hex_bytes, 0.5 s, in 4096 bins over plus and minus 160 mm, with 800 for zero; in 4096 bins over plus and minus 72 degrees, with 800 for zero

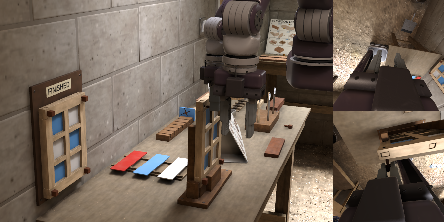R 148 402 1470, 1 100 0, 37 0 93, 15. L 148 325 1009, 1 100 1, -93 0 37, 40. Base. Camera 710, 0 27 96, 100 -1 0

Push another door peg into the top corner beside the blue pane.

8C7802801800800800FEC7FF7F67FE800800800942800800800
